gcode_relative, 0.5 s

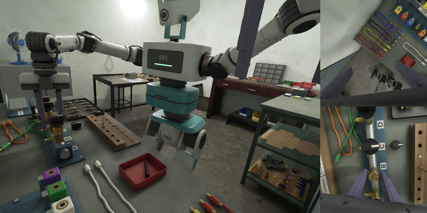R 590 -149 933, 0 0 -100, -90 44 0, 40. L 464 464 1175, 0 0 -100, 59 -81 0, 128. Base. Camera 811 461 1195, -78 -54 -32, -59 81 8

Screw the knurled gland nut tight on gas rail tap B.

T1 G91 G1 X-0.1 Y-0.1 Z0.6 A0.0 B-0.2 C62.9 S39.9
